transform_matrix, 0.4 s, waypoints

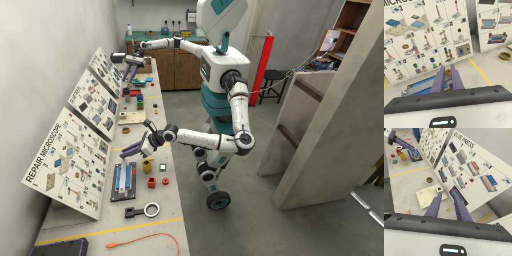R 609 -185 1045, 44 63 -64, 82 -57 0, 39. L 605 380 938, 81 -21 -55, -26 -97 -1, 19. Base. Camera 462 1074 1596, -19 -77 -60, -98 20 5
right matrix: 0.361 0.824 0.436 0.609 0.526 -0.567 0.634 -0.185 0.770 0.000 -0.638 1.045; gripper: 0.039
left matrix: 0.526 -0.258 0.810 0.605 -0.147 -0.966 -0.212 0.380 0.838 -0.008 -0.546 0.938; gripper: 0.019
base: 0.000 0.000 0.000

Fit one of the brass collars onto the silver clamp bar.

right matrix: 0.365 0.817 0.447 0.609 0.518 -0.577 0.632 -0.185 0.774 0.001 -0.634 1.045
left matrix: 0.524 -0.266 0.809 0.621 -0.146 -0.964 -0.222 0.388 0.839 -0.002 -0.544 0.937; gripper: 0.000
